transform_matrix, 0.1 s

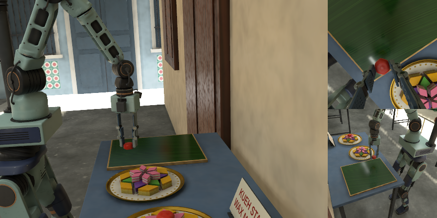R 389 -19 95, 0 1 -100, 95 -32 -1, 39. Base. Camera 489 -1303 524, 3 97 -24, 100 -5 -5
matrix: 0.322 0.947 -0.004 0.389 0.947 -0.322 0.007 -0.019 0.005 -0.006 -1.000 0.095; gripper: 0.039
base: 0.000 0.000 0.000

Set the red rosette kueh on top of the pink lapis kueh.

matrix: 0.329 0.944 0.000 0.406 0.944 -0.329 0.000 -0.072 0.000 0.000 -1.000 0.095; gripper: 0.038
